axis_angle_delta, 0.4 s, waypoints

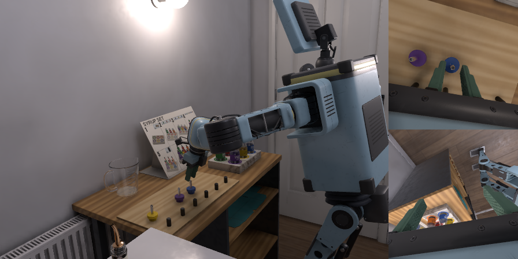R 312 -394 1095, 2 25 -97, -100 8 0, 110. L 422 399 946, 33 3 -94, 13 -99 1, 29. Base. Camera -428 1278 1470, 66 -71 -26, -74 -67 -5

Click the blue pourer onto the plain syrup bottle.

right position: 0.0 0.0 0.0
left position: 0.0 -0.1 -3.5; rotation: 0.99 0.10 -0.10 0.5
